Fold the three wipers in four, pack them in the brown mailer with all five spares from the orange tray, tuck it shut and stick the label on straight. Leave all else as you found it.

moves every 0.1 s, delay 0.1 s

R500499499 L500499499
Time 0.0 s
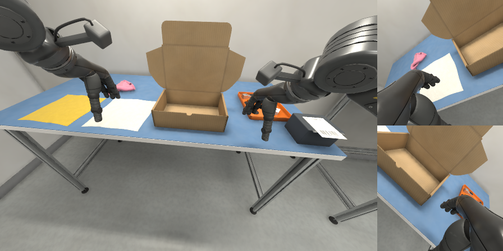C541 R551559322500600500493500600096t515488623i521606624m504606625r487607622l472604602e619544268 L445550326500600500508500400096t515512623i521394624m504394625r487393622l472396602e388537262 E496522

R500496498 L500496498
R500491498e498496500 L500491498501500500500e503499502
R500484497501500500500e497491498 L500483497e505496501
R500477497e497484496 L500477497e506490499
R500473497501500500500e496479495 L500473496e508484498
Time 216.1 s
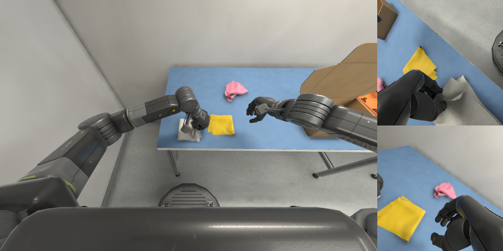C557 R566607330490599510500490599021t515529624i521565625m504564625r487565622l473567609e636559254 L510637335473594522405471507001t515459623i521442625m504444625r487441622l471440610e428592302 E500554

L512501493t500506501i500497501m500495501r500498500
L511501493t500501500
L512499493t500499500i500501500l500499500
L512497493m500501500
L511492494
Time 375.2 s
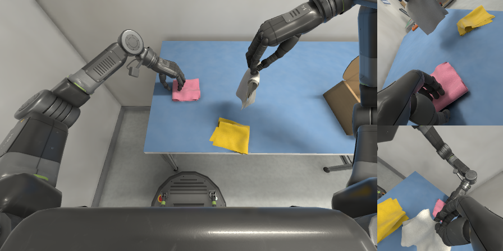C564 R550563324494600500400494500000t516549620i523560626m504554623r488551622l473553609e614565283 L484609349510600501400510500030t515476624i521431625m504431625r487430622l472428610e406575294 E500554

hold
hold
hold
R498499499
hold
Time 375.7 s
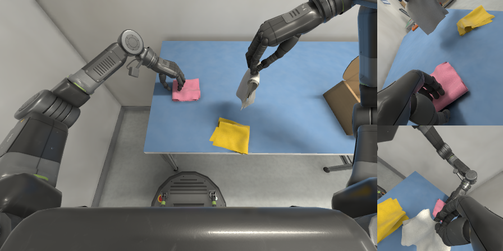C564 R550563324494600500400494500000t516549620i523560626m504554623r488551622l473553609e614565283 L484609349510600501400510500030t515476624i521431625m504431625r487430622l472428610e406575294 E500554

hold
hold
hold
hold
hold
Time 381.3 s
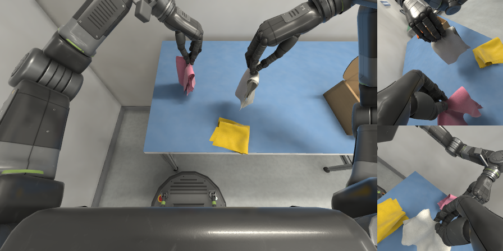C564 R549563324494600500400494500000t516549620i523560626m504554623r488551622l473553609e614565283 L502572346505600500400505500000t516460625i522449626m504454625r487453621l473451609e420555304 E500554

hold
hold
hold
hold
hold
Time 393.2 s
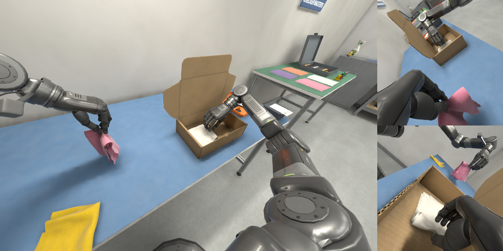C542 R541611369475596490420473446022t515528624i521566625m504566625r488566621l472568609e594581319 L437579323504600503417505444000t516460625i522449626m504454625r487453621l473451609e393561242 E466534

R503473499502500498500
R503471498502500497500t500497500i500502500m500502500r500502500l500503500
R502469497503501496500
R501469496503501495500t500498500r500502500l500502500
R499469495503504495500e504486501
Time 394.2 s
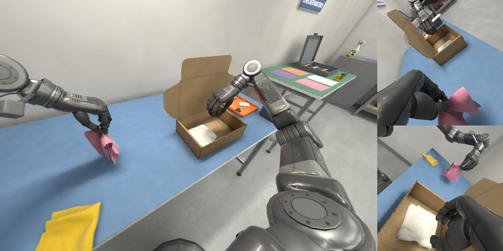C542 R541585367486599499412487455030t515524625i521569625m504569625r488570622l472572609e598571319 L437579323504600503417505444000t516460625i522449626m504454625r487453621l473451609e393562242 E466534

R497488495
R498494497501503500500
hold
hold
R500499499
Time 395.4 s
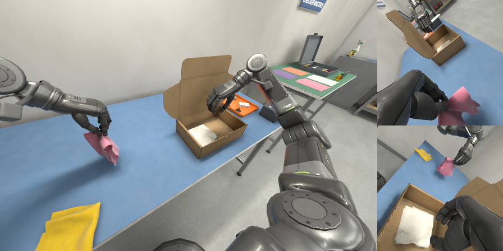C542 R540581366488599502407490464030t515524625i521569625m504569625r488570622l472572609e600569317 L438580321504600503417505444000t516460625i522449626m504454625r487453621l473451609e391562240 E466534

L506501470500500502500
L506502470
L506502470500500502500
L506501471
L505500474500500502500
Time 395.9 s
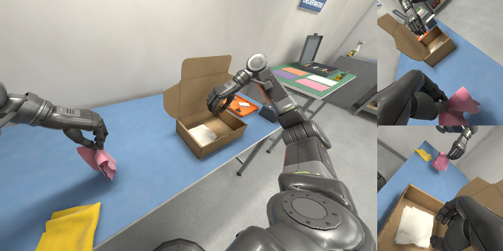C542 R540581366488599502407490464030t515524625i521569625m504569625r488570622l472572609e600569317 L441581307500600503417502444000t516460625i522449626m504454625r487453621l473451609e386564231 E466534

L504501479
L502500488
L501500495
hold
hold
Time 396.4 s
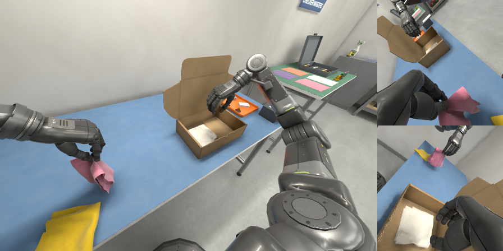C542 R540581366488599502407490464030t515524625i521569625m504569625r488570622l472572609e600569318 L443581299498600503417500444000t516460625i522449626m504454625r487453621l473451609e384565227 E466534

hold
B500497500
B501489500
B501477500
B502465500
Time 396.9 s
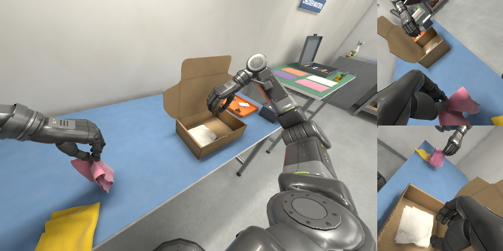C542 R541580366489599503407490464030t515524625i521569625m504569625r488570622l472572609e601569318 L443581299499600503417501444000t516460625i522449626m504454625r487453621l473451609e385565228 E466534

B503455500
B504448500
B503443500
B503439500
B503439500
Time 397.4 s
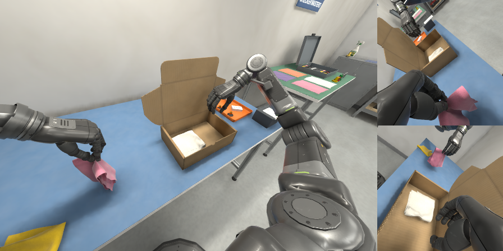C542 R541581366488599502407490464030t515524625i521569625m504569625r488570622l472572609e603569320 L443581299499600503417501444000t516460625i522449626m504454625r487453621l473451609e387565229 E466534

B504441500
B504446500
B503453500
L497499497500500500500 B502461500
B502471500
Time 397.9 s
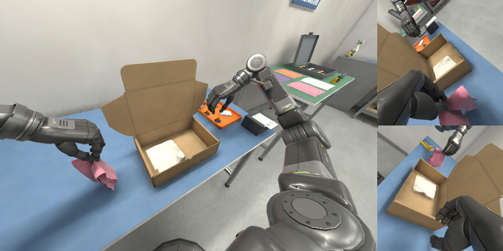C542 R540581366488599502407490464030t515524625i521569625m504569625r488570622l472572609e600569317 L442581298498600503417500444000t516460625i522449626m504454625r487453621l473451609e383565226 E466534

R499497497500500500500 B501483500
hold
hold
hold
hold
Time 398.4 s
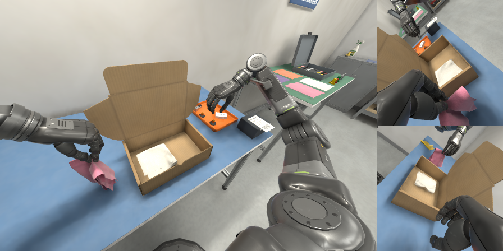C542 R540581365488599502407490464030t515524625i521569625m504569625r488570622l472572609e600569317 L442581298498600503417500444000t516460625i522449626m504454625r487453621l473451609e383565226 E466534

hold
hold
hold
hold
hold
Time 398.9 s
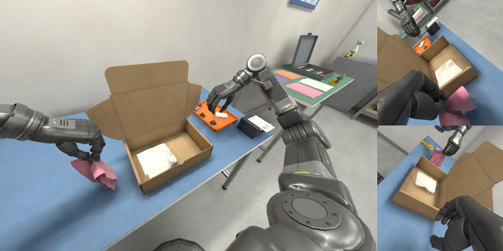C542 R540581366488599502407490464030t515524625i521569625m504569625r488570622l472572609e600569317 L443581299498600503417500444000t516460625i522449626m504454625r487453621l473451609e384565227 E466534

L500499499 E501500
E512501
E535502
E559504
E569504
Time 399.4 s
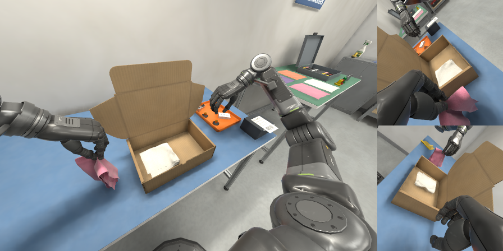C542 R546581364488599502406490468030t515524625i521569625m504569625r488570622l472572609e604569313 L446581301498600503415500447000t516460625i522449626m504454625r487453621l473451609e384565232 E468535

E556504
hold
hold
hold
hold
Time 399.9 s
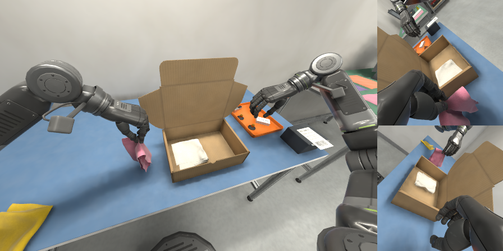C544 R578580349489599505401490492030t515524625i521569625m504569625r488570622l472572609e622568286 L465581313499600503405500470000t516460625i522449626m504454625r487453621l473451609e389564261 E482536

hold
hold
hold
hold
L503501500
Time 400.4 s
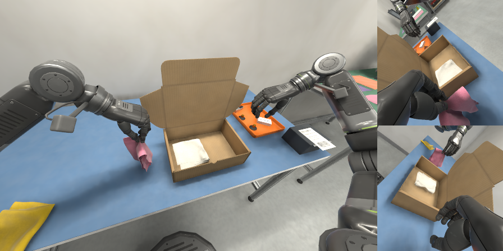C545 R579580348489599505401490492030t515524625i521569625m504569625r488570622l472572609e623568285 L466580313499600503404500470000t516460625i522449626m504454625r487453621l473451609e389564262 E483536

L506502500500500501500
L509504501
L509503502500500501500
L510504502499500501500
L512504502
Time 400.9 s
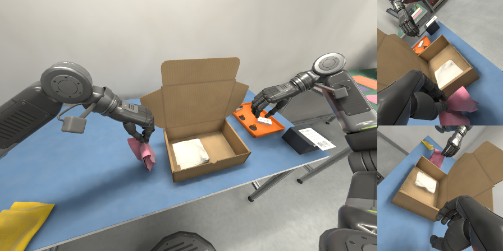C545 R579580348489599505401490492030t515524625i521569625m504569625r488570622l472572609e622568285 L469582314498600503404499471000t516460625i522449626m504454625r487453621l473451609e391564264 E483536

L513503502500500501500
L513503503500500501500
L514502504500500501500
L515502504500500501500
L517501504500500502500
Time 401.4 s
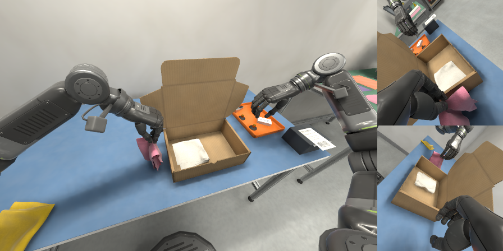C545 R579580348489599505401490492030t515524625i521569625m504569625r488570622l472572609e622568285 L475584316496600502404497471000t516460625i522449626m504454625r487453621l473451609e396564268 E483536

L517500504
L518500504500500502500
L517501504
L518502504501500502500
L518502504501500502500
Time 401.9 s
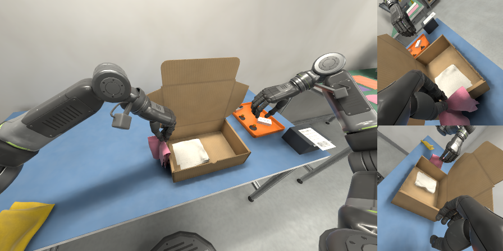C545 R579580348489599505401490492030t515524625i521569625m504569625r488570622l472572609e622568285 L484585318493600501405494471000t516460625i522449626m504454625r487453621l473451609e403563274 E483536

L519503504500500503500
L519504504500500503500
L519505504500500503500
L518506504500500503500e520494510
L518508505500500504500
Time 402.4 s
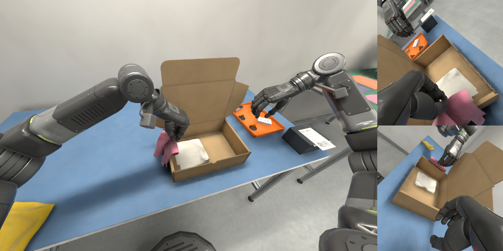C545 R579580348489599505401490492030t515524625i521569625m504569625r488570622l472572609e622568285 L494587321488599501405489471000t516460625i522449626m504454625r487453621l473451609e412561279 E483536

L518508505500500504500
L517509504499500504500
L516510504499500504500
L515511503499500504500
L514512503499500504500
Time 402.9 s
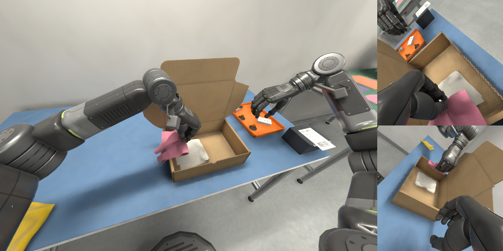C545 R579580348489599505401490492030t515524625i521569625m504569625r488570622l472572609e622568285 L502592324481598499406482471000t516460625i522449626m504454625r487453621l473451609e422560283 E483536

L513513502499500504500
L513513503499500504500
L513513503499500504500e518494504
L512512502499500504500e517487504
L511511502500500504500e517484504
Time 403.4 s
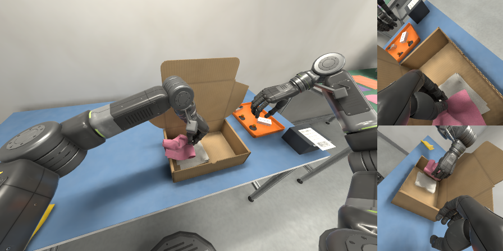C545 R579580348489599505401490492030t515524625i521569625m504569625r488570622l472572609e622568285 L509599326474597497408474472000t516460625i522449626m504454625r487453621l473451609e431560286 E483536

L511511502500500504500e518487503
L511511503499500503500e520493503
L511510502499500503500
L510509502499500504500m502511493
L510508501499500504500
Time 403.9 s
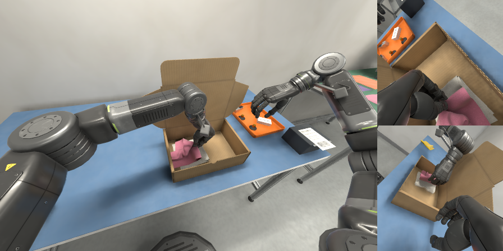C545 R579580348489599505401490492030t515524625i521569625m504569625r488570622l472572609e622568285 L514605328468595495410468472000t516460625i522449626m504454625r487453621l473451609e439555287 E483536

L510506502499500504500
L510505502499500503500
L509504502500500503500
L508504501500500503500
L505502500500500502500
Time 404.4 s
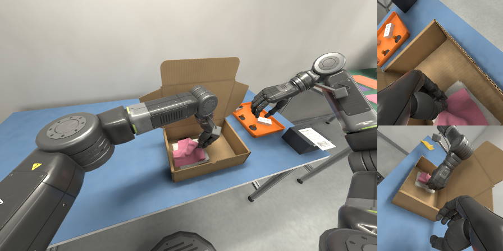C545 R579580348489599505401490492030t515524625i521569625m504569625r488570622l472572609e622568285 L519609329462592493412461473000t516459625i522448626m504454625r487453621l473451609e449555288 E483536

hold
hold
hold
L499498499500500500500
hold
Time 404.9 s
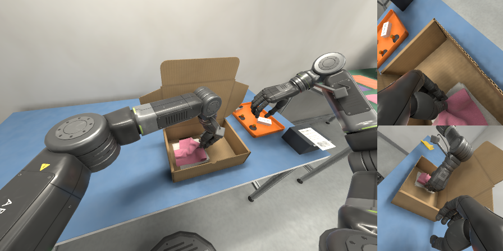C545 R579580348489599505401490492030t515524625i521569625m504569625r488570622l472572609e622568285 L521609329460591493413460473000t516459625i522448626m504454625r487453621l473451609e452555288 E483536

hold
hold
hold
hold
hold
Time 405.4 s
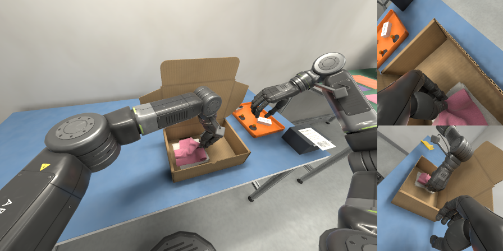C545 R579580348489599505401490492030t515524625i521569625m504569625r488570622l472572609e622568285 L520609330460591493413459473000t516459625i522448626m504454625r487453621l473451609e452555288 E483536

L500499498
hold
hold
hold
hold
hold
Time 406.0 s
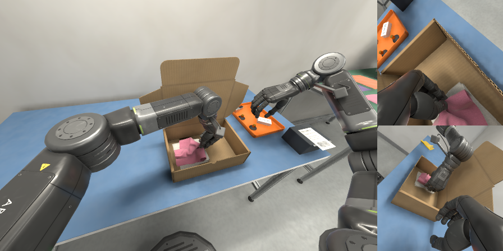C545 R579580348489599505401490492030t515524625i521569625m504569625r488570622l472572609e622568285 L521609329460591493413460473000t516459625i522448626m504454625r487453621l473451609e452555288 E483536

hold
hold
hold
hold
hold
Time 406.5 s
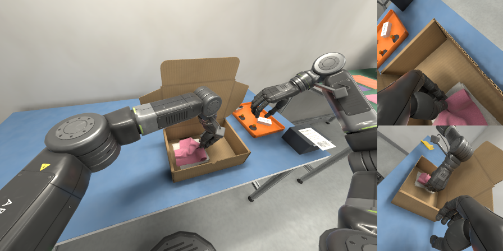C545 R579580348489599505401490492030t515524625i521569625m504569625r488570622l472572609e622568285 L521609329460591493413459473000t516459625i522448626m504454625r487453621l473451609e452555288 E483536

hold
hold
hold
hold
hold
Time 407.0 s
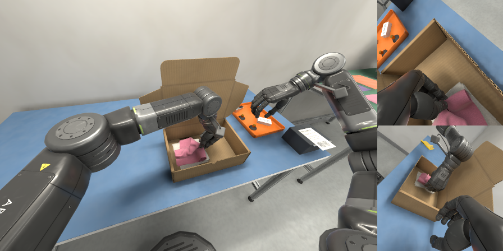C545 R579580348489599505401490492030t515524625i521569625m504569625r488570622l472572609e622568285 L521609329460591493413459473000t516459624i522448626m504454625r487453621l473451609e452555288 E483536

hold
hold
hold
hold
hold
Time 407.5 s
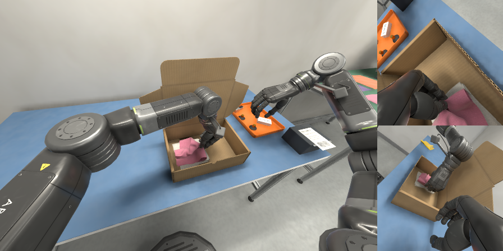C545 R579580348489599505401490492030t515524625i521569625m504569625r488570622l472572609e622568285 L521609329460591493413459473000t516459624i522448626m504454625r487453621l473451609e452555288 E483536

hold
hold
hold
hold
hold
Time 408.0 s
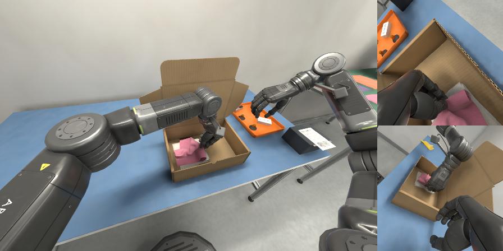C545 R579580348489599505401490492030t515524625i521569625m504569625r488570622l472572609e622568285 L521609329460591493413459473000t516459624i522448626m504454625r487453621l473451609e452555288 E483536

hold
hold
hold
hold
hold
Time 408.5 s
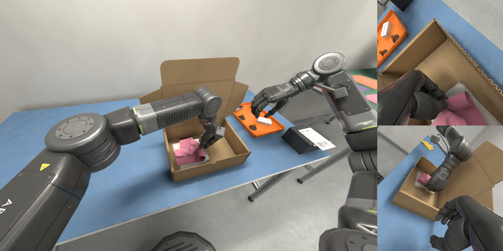C545 R579580348489599505401490492030t515524625i521569625m504569625r488570622l472572609e622568285 L520609329460591493413459473000t516458624i522448626m504454625r487453621l473451609e452555288 E483536

hold
L496494498500500501500t505461478i496527487m502510494
L492490497499500501500t503468483i496522489m501508495
L488485496499500501500t502474489i497519492m502506497
L486484495499500502500t502478491i497517493m502505497
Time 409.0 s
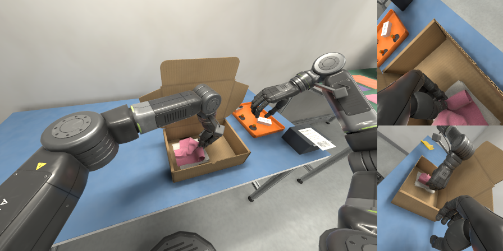C545 R579580348489599505401490492030t515524625i521569625m504569625r488570622l472572609e622568285 L519607329459591492413458473000t516458624i523447626m503454625r487453621l473451609e451554288 E483536

L485482494t501481493i497516494m502505498
L484481494499500502500t500483493i497514494m500505497
L482481493499500502500t500484493i496512495
L480480493499500503500t499485494m500504497e488485498
L480480493499500503500t500486495m501504498
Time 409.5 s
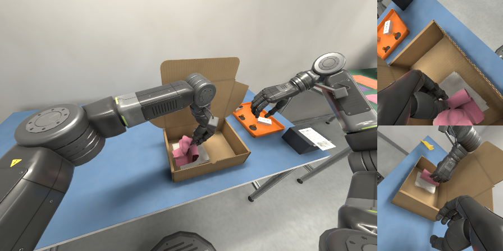C545 R579580348489599505401490492030t515524625i521569625m504569625r488570622l472572609e622568284 L511599326456589491414455474000t516459625i524448626m503453625r487453621l473451609e445550288 E483536

L480480493499500503500t500487496i497512496
L480481493499500503500
L480482493499500503500
L482483494499500503500m500504498e490484496
L483485494499500503500t500488496e491480495
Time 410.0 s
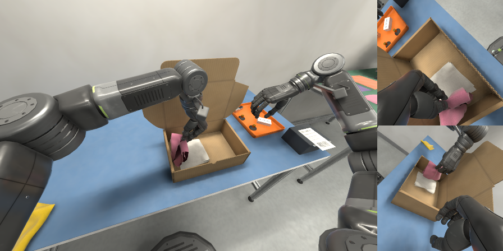C545 R579580348489599505401490492030t515524625i521569625m504569625r488570622l472572609e622568285 L501590324452587490417451475000t516459625i523447626m504453626r487453621l473451609e438544286 E483536

L485487495e494481496
L488489495499500502500i498512496e495491497
Le499497499
L497497497
hold
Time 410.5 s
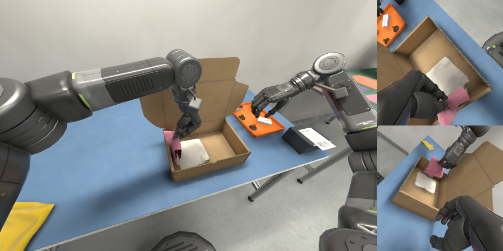C545 R579580348489599505401490492030t515524625i521569625m504569625r488570622l472572609e622568285 L496585322449585489418448475000t516459625i523448626m503453626r487453621l473451609e434537284 E483536

hold
hold
hold
hold
hold
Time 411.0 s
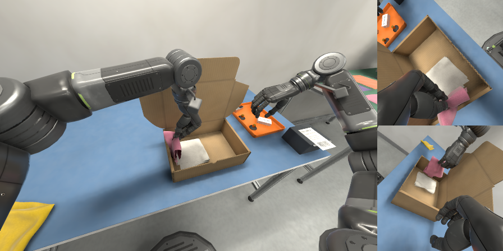C545 R579580348489599505401490492030t515524625i521569625m504569625r488570622l472572609e622568285 L496585322449585489418448475000t516459625i523448626m503453626r487453621l473451609e433537284 E483536

hold
hold
L502496500501500498500
L505493501502500496500
L508491502502500495500
L509490502502500495500
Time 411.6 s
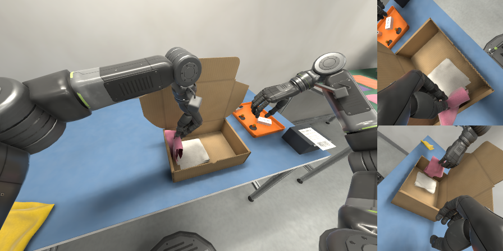C545 R579580348489599505401490492030t515524625i521569625m504569625r488570622l472572609e622568284 L497584322451587490417451475000t516459625i523448626m503453626r487453621l473451609e433537284 E483536

L510490502502500494500e504496500
L510490502502500493500e502494499
L510491502503500493500e501491498
L511491502503500493500e501493498
L512492503503500493500
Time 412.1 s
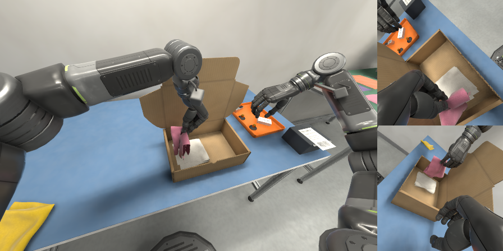C545 R579580348489599505401490492030t515524625i521569625m504569625r488570622l472572609e622568284 L503580324461592494412460473000t516459625i523448626m503453626r487453621l473451609e434535284 E483536

L514493503502500492500
L514496503502500491500
L515497503503500491500e501500500
L515498504503500491500e502495499
L516498504503500491500e504496500
